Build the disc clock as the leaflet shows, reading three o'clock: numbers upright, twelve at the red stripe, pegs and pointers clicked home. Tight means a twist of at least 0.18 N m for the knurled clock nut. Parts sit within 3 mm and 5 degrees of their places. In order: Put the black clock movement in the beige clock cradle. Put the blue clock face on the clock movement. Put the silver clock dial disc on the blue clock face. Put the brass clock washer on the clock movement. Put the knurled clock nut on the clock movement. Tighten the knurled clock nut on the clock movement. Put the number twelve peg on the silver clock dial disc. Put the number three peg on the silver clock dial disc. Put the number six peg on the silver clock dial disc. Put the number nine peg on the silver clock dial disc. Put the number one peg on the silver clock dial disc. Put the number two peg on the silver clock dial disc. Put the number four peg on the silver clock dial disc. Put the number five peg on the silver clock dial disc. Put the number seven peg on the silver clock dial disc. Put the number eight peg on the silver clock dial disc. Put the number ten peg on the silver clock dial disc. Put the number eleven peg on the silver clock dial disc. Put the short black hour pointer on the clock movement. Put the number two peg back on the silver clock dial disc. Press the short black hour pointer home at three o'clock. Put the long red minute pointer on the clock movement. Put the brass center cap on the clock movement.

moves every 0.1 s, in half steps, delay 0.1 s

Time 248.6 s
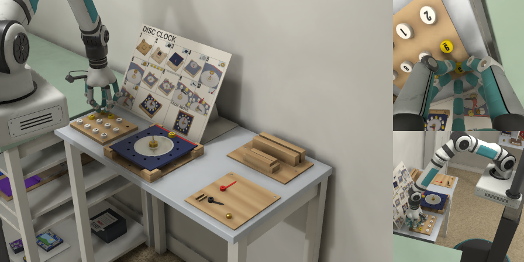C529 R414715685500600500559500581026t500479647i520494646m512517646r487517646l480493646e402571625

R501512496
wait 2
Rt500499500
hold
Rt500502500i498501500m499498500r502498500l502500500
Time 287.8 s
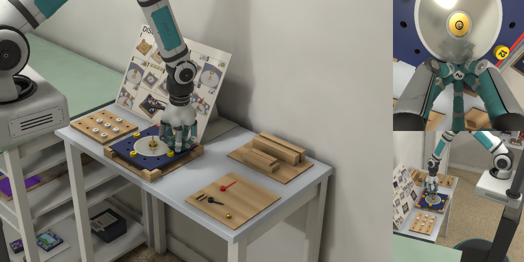C529 R480712616493600505593505536015t500484646i516495646m509513645r491512645l486495645e448558587

hold
R503498497
R502498495
R502500493
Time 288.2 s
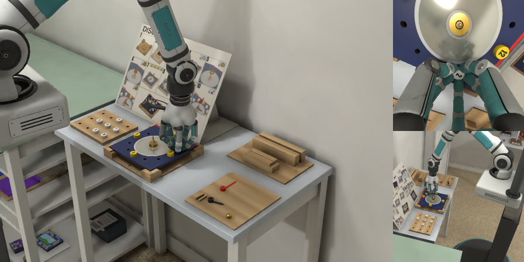C529 R480712616493600505593505536015t500484646i516495646m510513645r491512645l486495645e448558587

R501502497
R500504500
hold
R502506499
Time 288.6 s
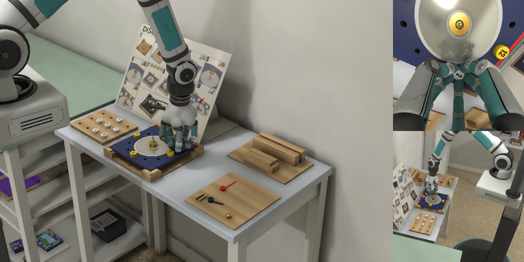C529 R480712616493600505593505536015t500484646i516495646m510513645r491512645l486495645e448558587

R500506500
R499504498
R499502496
R498502494
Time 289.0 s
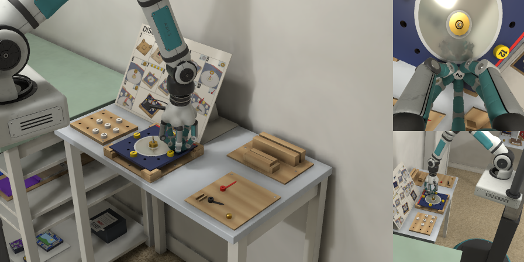C529 R480712616493600505593505536015t500484646i516495646m510513645r491512645l486495645e448558587

R498500494
R494498494
Rm491488492r509487491l515505491
R494502496
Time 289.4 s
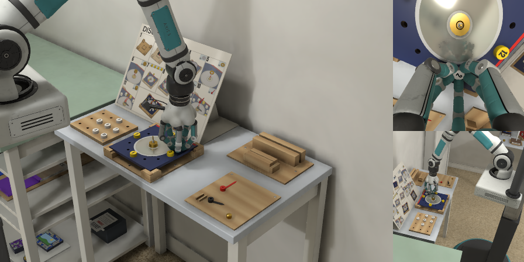C529 R480712616493600505593504536015t500484645i516496646m510513645r491513645l486495645e448558587

R499504496
R499506496
R499508496
hold
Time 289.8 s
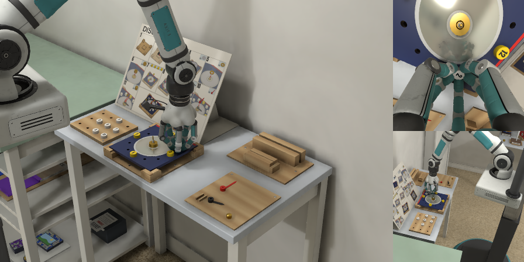C529 R480712616493600505593504536015t500484646i516496646m510513645r491512645l486495645e448558587

hold
R497504497
R493502498
hold
R493500498
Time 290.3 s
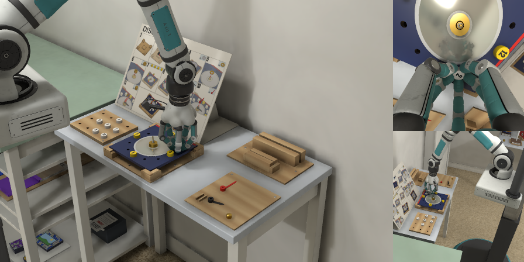C529 R480712616493600505593504536015t500484645i516496646m510513645r491512645l486495645e448558587

R493498498
hold
R497502499
R497504499
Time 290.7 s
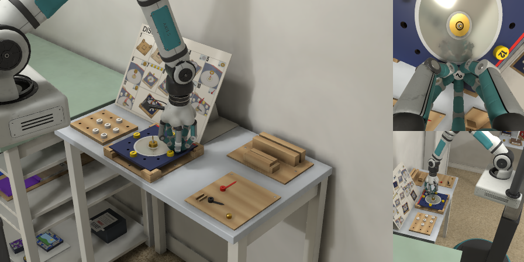C529 R480712616493600505593504536015t500484646i516496646m509513645r491512645l486495645e448558587

R497506499
R497508499
hold
R496506501
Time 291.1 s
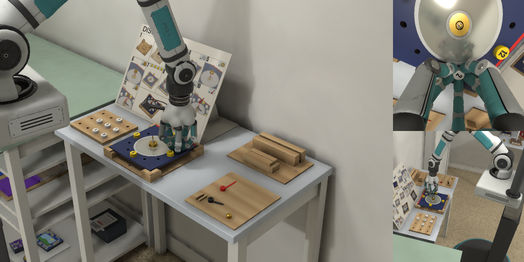C529 R480712616493600505593504536015t500484646i516496646m510513645r491512645l486495645e448558588

R495504504
R497502503
R499500503
R498500501
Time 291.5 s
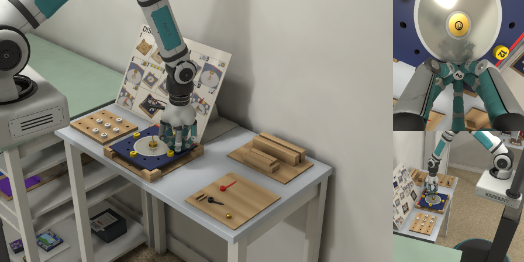C529 R480712617493600505593505536015t500484646i515496646m509513645r491512645l486495645e448558588

R497502499
hold
R497504499
hold
R500504500
R503502501
hold
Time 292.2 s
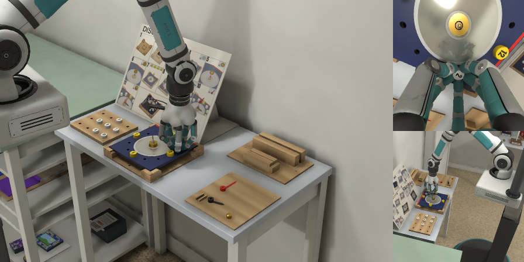C529 R480712617493600505593505536015t500484646i516496646m509513645r491512645l486495645e448558588

R503500501
R504498499
hold
R506498498
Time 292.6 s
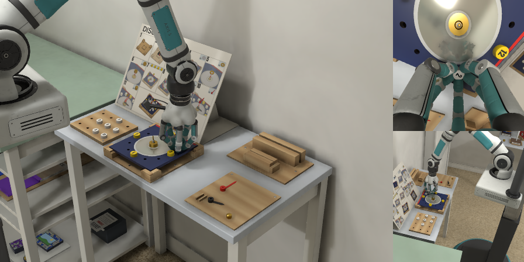C529 R480712617493600505593505536015t500484646i516495646m509513645r491512645l486495645e448558588

R504500499502500499500
R502504499
R499506498504500501500
hold
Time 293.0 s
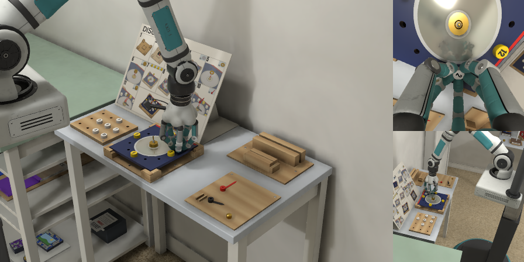C529 R480712617493600506593505536015t500484646i516495646m509513645r491512645l486494645e448558587

R499508498
R500510500
R497512499
R497514499500500500500
hold
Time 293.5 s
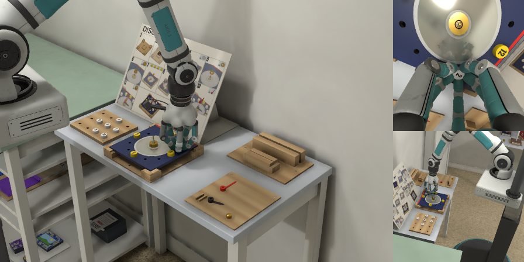C529 R480712617493600507593504536015t500484646i516495646m510513645r491512645l486495645e448558587

R497516499497500499500
R499500498500500500500
hold
R501500497
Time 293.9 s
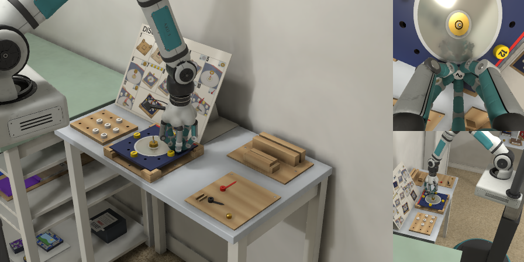C529 R480712617493600506593505536015t500484646i516495646m510513645r491512645l486495645e448558587

hold
hold
R499498498
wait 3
Rt500509496i487504493m493490494r507490494l512504494
Rt500503499i495501498m497496498r503496498l505502498
Rt500500499i501500500m500501500r500501500l499500500
R501500497t500499500
Rt500499499m500500499r500501499
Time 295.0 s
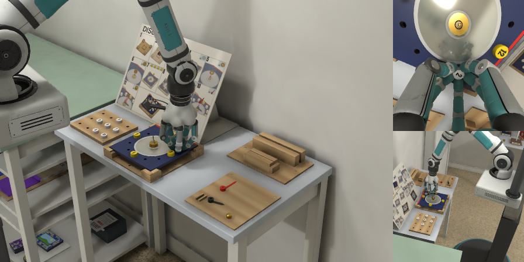C529 R480712617493600506593504536018t500482646i518495647m510514646r490513645l485494645e448558587

Ri500500499m500501500r499501500l499500500
Rt500498500i502500500m501502500r498502500l498500500
Rt500498500i502499500l497500500
Rt500499500
hold
R499496498t500501500
R497482499r499502501l498499501
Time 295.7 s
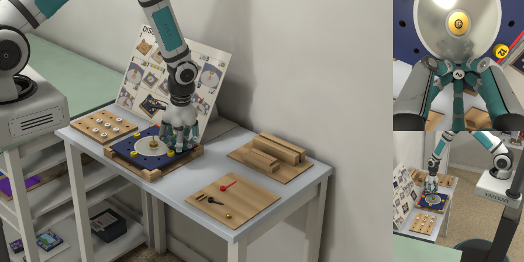C529 R481712617493600506593504536022t500480646i520494647m511516646r489515645l482494645e448558587

R494464500500498500500t500499500i501500500
R469452513499496498500m501501500
R440452530499494496500t500498501r499501501l499500501
R417474542499492496500r499501501l499500501
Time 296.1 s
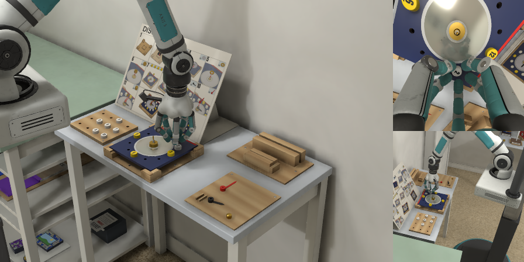C529 R474703620494600506592503539025t500479646i520494647m512517646r488516646l481493646e441550587

R403498549497492497500m501501501l499500501
R398510553497490497500l499500500
R398510553499490496500r500501500
R398512553499490498500
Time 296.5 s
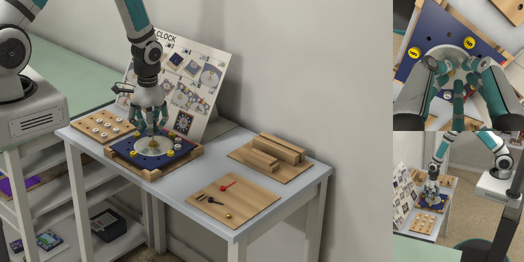C529 R453704631497600503589501545027t500479647i520494647m513518647r488517646l478493647e429548597

R397510551499490498500
R397510551499490498500
R397510551499490498500
R399510551499492498500
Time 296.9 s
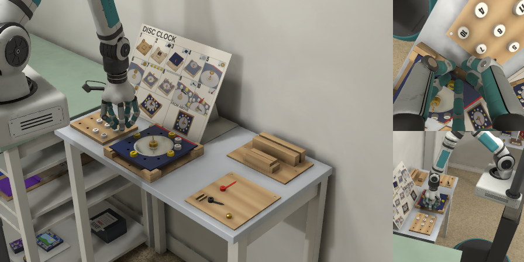C529 R430707643499600501586500552027t500479647i520494647m513518647r488517646l479493647e415550607

R403512549499494498500
R426526537
R455544522
R480542509
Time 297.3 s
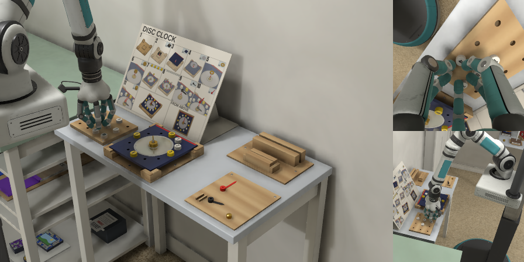C529 R414713652501600500584499554027t500479647i520494647m513518647r488517646l479493647e405555615

R494530500
R499514498
R501504496500500500500
Ri500499500
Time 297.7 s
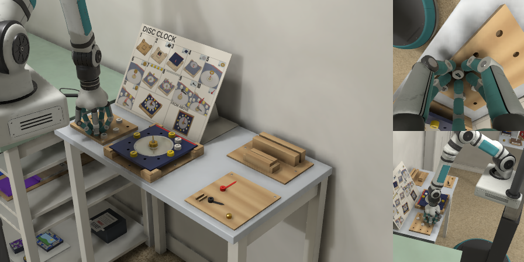C529 R413717652500600501584499554027t500479646i520494647m513517647r488517646l479493646e405559618

hold
Rt500501500i499500500m499499500r500499500l501500500
R501504497t500505500i495501500m497496500r502496500l504501500
R501506497
R501506496t500505500i495502500m497496500r503496500l504502500
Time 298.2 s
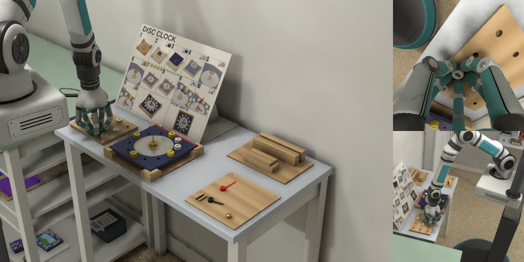C529 R413717652500600501584500554020t500482647i517494647m511515647r489515647l482494646e405559618

Rt500499500i496502500m497496500r503496500l504502500
Rt500501500i499500500m499499500r501499500l501500500
Rt500505497i494502496m496495496r504494496l506502496
Rt500511495i488505493m492490493r508490493l512504493
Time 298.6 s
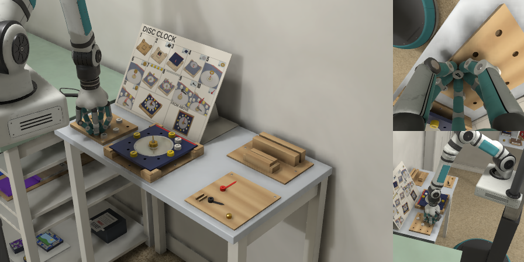C529 R413717652500600501584499554017t500483647i515495647m510513647r490514647l483494647e404559618

Rt500512493i484506490m490487490r510486490l516506490
R501492496t500511494i485505491l515505491
R501472496
R509442490
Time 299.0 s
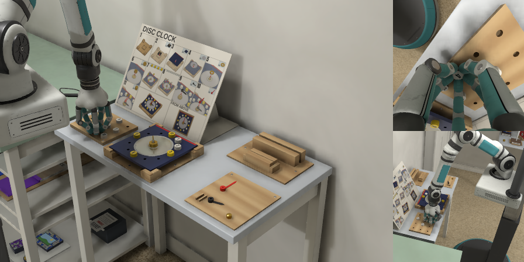C529 R413715652500600500584500554015t500485646i514495646m509512646r490513646l484495646e404557616

R520422478
R544430457
R567452436
R581474424
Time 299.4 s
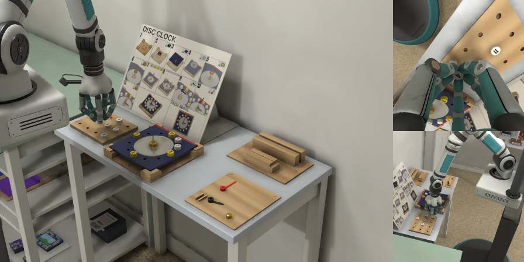C529 R422701644500600501584499554015t500485646i514495646m509512646r490513646l484495646e409545605

R586488419
R585496417
R585498417
R586498419
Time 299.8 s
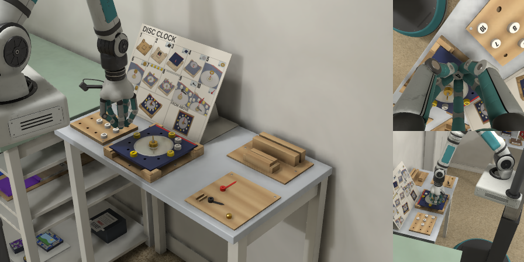C529 R441700627500600501584500554015t500485646i514495646m509512646r490513646l484495646e421542596

R586496419
R588496418
R586502419
R568524435
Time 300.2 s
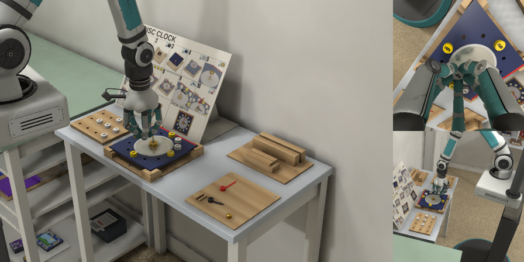C529 R460700609500600501584500554015t500485646i514495646m509512646r490513646l484495646e433542585

R546548456
R524550477
R508536493i485503492m492488492r509486491l514506492
R499524498
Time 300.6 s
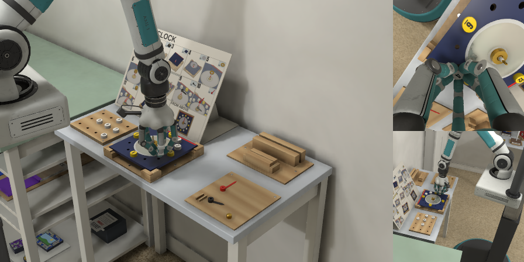C529 R467709603500600500584500554015t500485646i514495646m509512646r490513646l484495646e442549585

R499516498
R499514498
R499520498
Ri485506490m491488491r509488491l514505491
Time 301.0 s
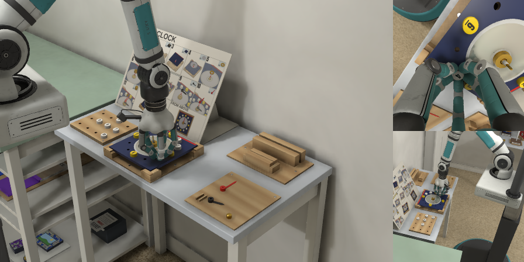C529 R466711603501600500584499554015t500484646i514495646m509512645r491513645l485495645e443551586

hold
hold
hold
R499514496
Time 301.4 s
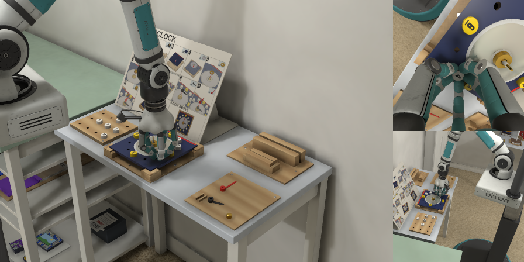C529 R466711603501600500584499554015t500484646i514495645m510512645r491513645l485495644e443551586

R501510496
R499508496
R499506496
R497504497
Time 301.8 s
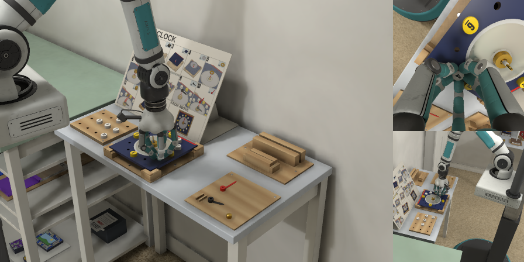C529 R466711603501600500584499554015t500485646i514495645m510512645r491513645l485495644e443551586

R497502499
R497502499
R497500499
R500500500
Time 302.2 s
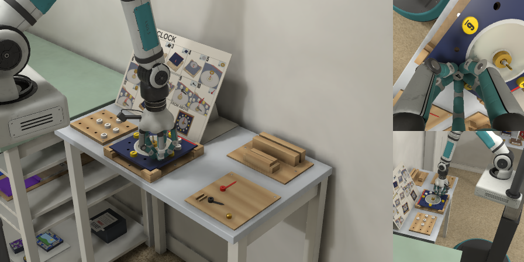C529 R466711604500600500584500554015t500485646i514495645m509512645r491513645l485495645e443551586

R500498500
R501496497
R501500496i485505492r509487492
R501502496
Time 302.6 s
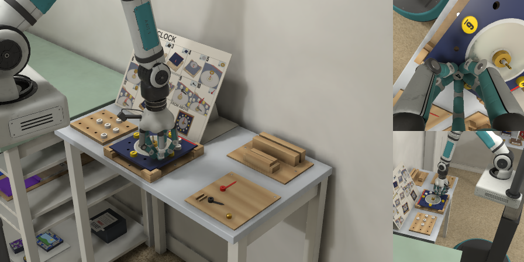C529 R467711604500600500584500554015t500485646i514495646m509512645r491513645l484495645e443551586

R499504498
hold
R499504496
R501502496
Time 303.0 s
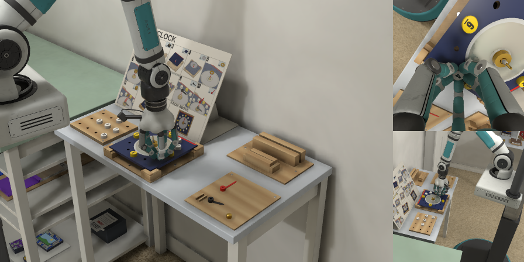C529 R467711604500600500584499554015t500484646i514495646m509512645r491513645l484495645e443551586

R498500494
hold
R497500492
R495498493
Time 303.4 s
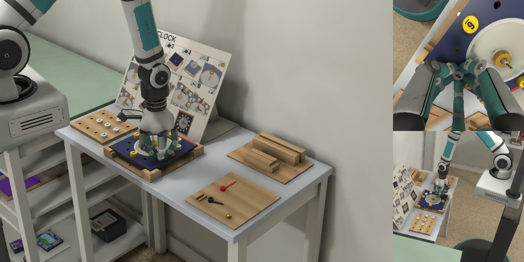C529 R467711603500600500584499554015t500485646i514495646m509512645r491513645l484495645e443550585

R496500495
R497502497i485505491m491488492r510487491l515505492
R499502498
R499504498
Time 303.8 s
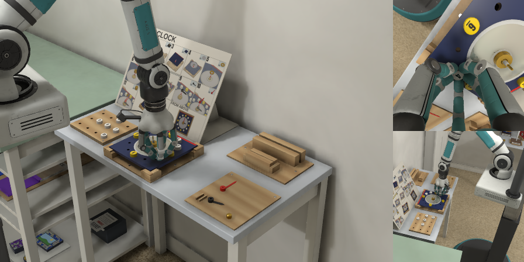C529 R466711603500600500584499554015t500485646i514495646m509512645r491513645l485495645e443550585

hold
R500502500
R498500501
R496500501
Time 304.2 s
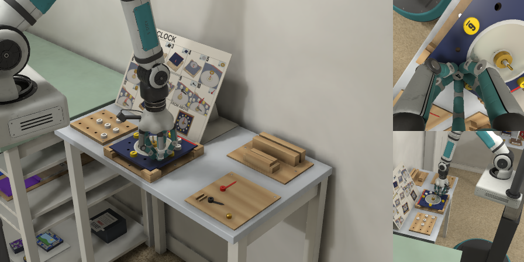C529 R466711603500600500584500554015t500484646i514495646m509512645r491513645l484495645e443550585

R496498501
R499498503
R499500503
R498502501
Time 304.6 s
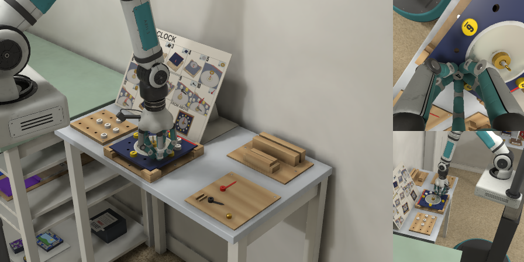C529 R466711604500600500584500554015t500484646i514495646m509512646r491513645l484495645e442550586

R499504498
R499504498
R497504499
R497504499
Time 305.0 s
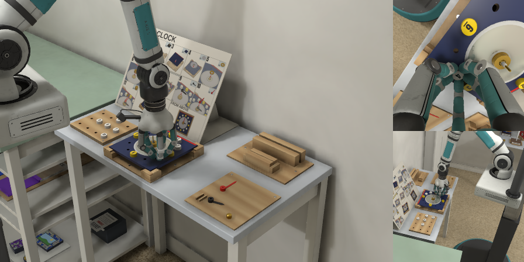C529 R466711604500600500584499554015t500485646i514495646m509512645r491513645l484495645e443551586

R499506498
hold
R499506498t500510495m492488492r510486490l516506491
R497506499
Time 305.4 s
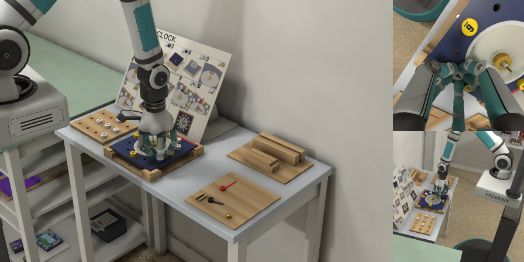C529 R466712604500600500584500554015t500484646i514495646m509512645r491513645l484495645e443551586

hold
R499506496
R499506496
R499508496
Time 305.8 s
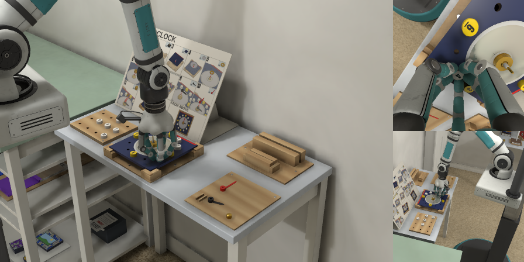C529 R466712604500600500584500554015t500485646i514495646m509512645r491513645l485495645e443552586

R499510498
R499512498501500502500
R499514496m491488492r509487492l514505492
R499514496501500502500
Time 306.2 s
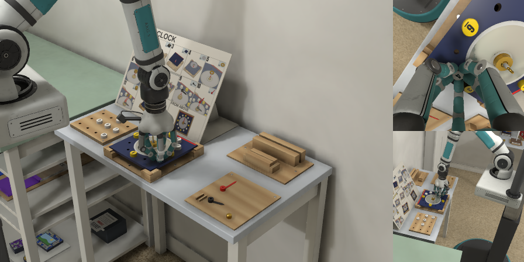C529 R466712604499600501584500554015t500485646i514495646m509512645r491513645l484495645e444552586

R499516496501500504500
R497516497502500506500
R497514497
R499500498500500500500
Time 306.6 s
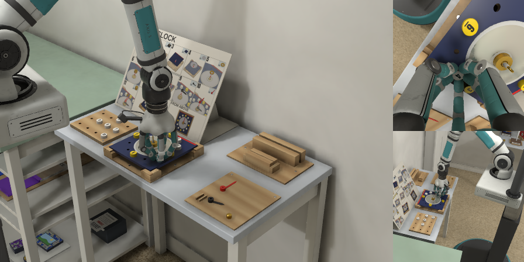C529 R466712604497600502584502554015t500485646i514495646m509512645r491513645l485495645e444552586

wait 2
R499500498
hold
Rt500508496i489504494m493491494r507490494l511504494
Rt500503499i496501498m498497498r502497498l504501498
R499498498t500499500i501500500m500501500r500501500l499500500
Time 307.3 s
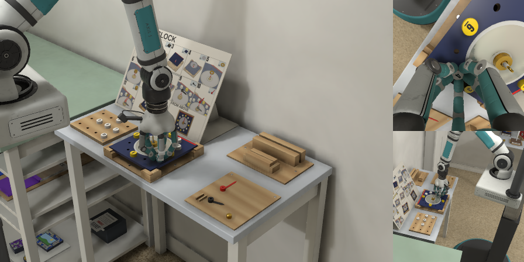C529 R466712604497600501584502554016t500484646i514495646m509512646r490513646l484494646e444552586

hold
Rm501501500r500501500
Rt500499500i501500500r500501500l499500500
Rt500497500i503499500m502502500r498502500l498499500
Rm502502500
Ri503499500m502503500
